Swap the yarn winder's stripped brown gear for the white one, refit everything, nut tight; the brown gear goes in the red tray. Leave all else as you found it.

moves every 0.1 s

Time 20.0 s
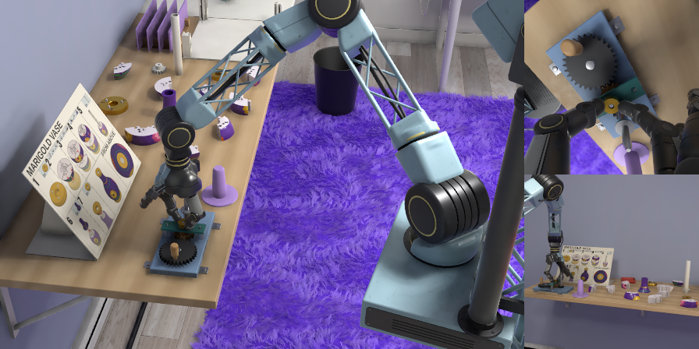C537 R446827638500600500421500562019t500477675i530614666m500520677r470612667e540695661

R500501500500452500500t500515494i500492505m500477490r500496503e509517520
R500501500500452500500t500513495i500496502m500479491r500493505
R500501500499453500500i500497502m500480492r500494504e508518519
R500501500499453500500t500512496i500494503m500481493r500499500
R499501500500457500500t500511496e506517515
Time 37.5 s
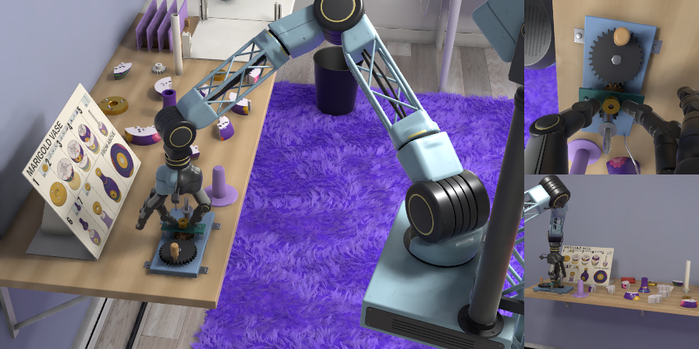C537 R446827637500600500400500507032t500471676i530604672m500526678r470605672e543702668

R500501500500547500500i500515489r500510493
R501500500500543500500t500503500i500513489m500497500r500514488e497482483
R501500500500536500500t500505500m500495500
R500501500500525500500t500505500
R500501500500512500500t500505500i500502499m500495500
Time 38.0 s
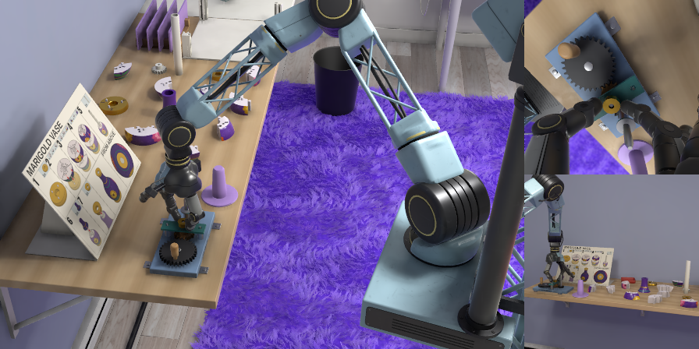C537 R446826638500600500433500575026t500474676i530624657m500523678r470619662e540694660

Rt500501500m500495500
Rt500504498i500498502m500495498r500505495
R500501500500491500500t500509497i500495504m500488495r500502498e503504505
R500501500500473500500t500513495i500492507m500482492r500498502
R500501500500458500500i500492506m500482493r500495504e507515518
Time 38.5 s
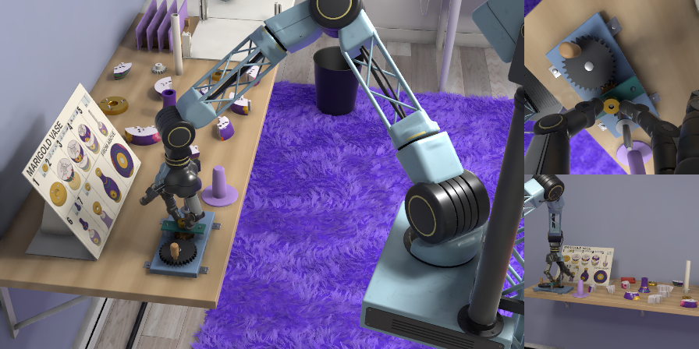C537 R446827638500600500425500566021t500476675i530618663m500521677r470617664e541696662

R500501500500452500500t500512496i500493505r500494504
R500501500500452500500i500494504r500494504e508518519
R500500500500453500500i500492505r500495504
R500500500500453500500i500492505r500493504e507518517
R500501500500455500500i500493504
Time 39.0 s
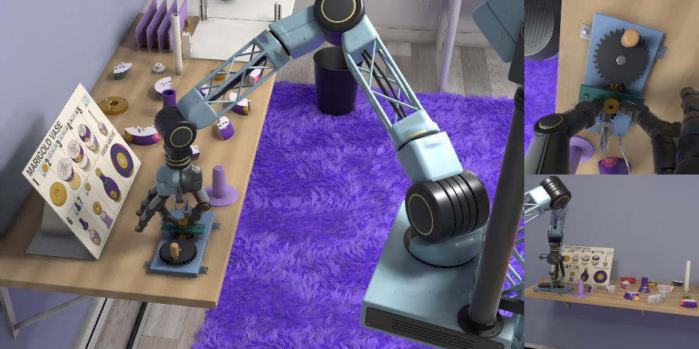C537 R446827637500600500401500488021t500476675i530606671m500521677r470608670e544705671

R500501500500460500500t500511496i500495503m500484494r500497502e505516513
R499500500500471500500t500505499i500499500m500493498r500502499
R499501500500484500500t500499500i500504498m500499500r500504498
R500500500500495500500m500501500
R500501500500503500500
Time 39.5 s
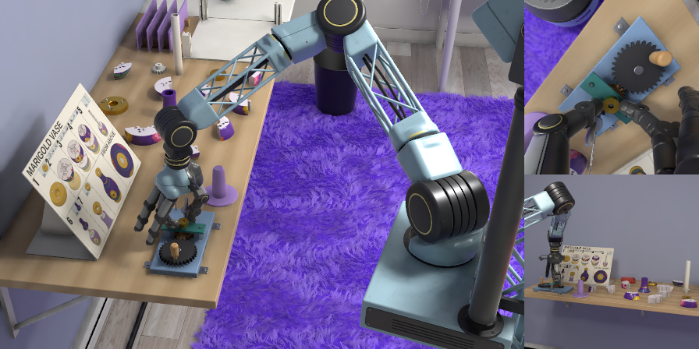C537 R446826637500600500415500447024t500475676i530606671m500522678r470608670e545711675

R500501500500518500500t500500499m500501500
R500501500500534500500t500498500m500502500e498485489
R500500499500544500500t500496500m500503500
R501501500500547500500e496481485
R500501500500548500500i500502499r500502499
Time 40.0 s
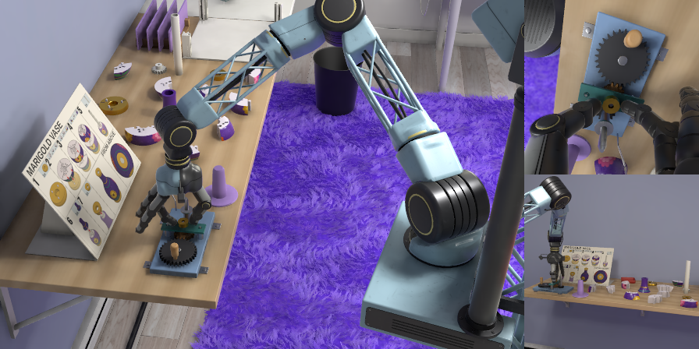C537 R446826638500600500400500492029t500472676i530607671m500525678r470608670e543704670

R500501500500548500500i500509493m500502500r500508494e496481483
R500501500500547500500i500512490r500511491
R501501500500542500500t500503500i500514489m500497500r500514488e497483484
R500501500500535500500t500504500m500496500r500512490
R500501500500523500500t500504500m500496500
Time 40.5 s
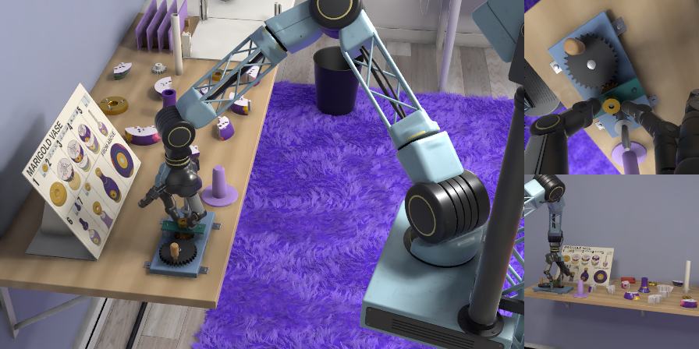C537 R446827638500600500428500570028t500473676i530620662m500524678r470618662e540696662

R500500500500511500500t500504500m500496500
Rt500504500m500496500
Rt500501500m500499500
Rt500504498i500501499m500493497r500501499
R500501500500496500500t500509497i500497503m500486495r500497503
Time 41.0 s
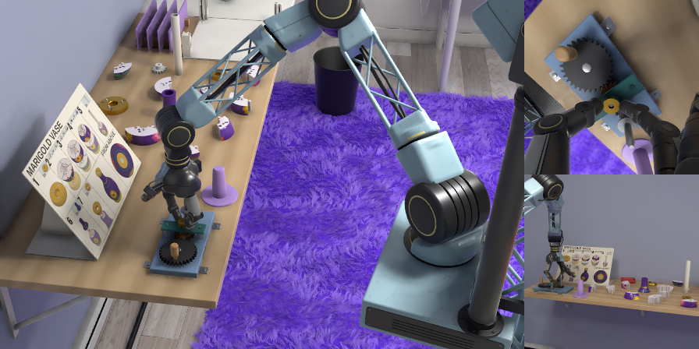C537 R446826638500600500435500576022t500476675i530622660m500521678r470622660e540694660

R500501500500481500500t500512496i500493506m500482493r500493506e505507509
R500501500500463500500t500511496i500491507r500491507
R500501500500454500500t500512496i500491507m500482493r500491507e508517519
R500501500500452500500i500493505r500493505
R500501500500452500500i500495503r500495503e508518519
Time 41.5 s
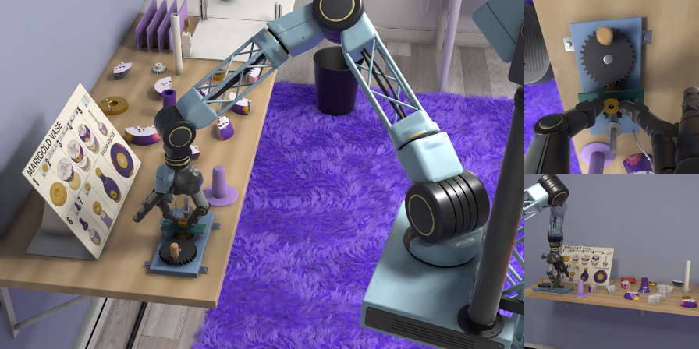C537 R446826638500600500402500519020t500477675i530610669m500520677r470610669e542701667

R500501500500452500500
R500501500500454500500i500496502r500496502e506517516
R500501500500458500500i500494503r500494503
R500501500500466500500t500507498i500497502m500489497r500497502
R500501500500479500500t500501500i500502499m500498500r500502499e503508506
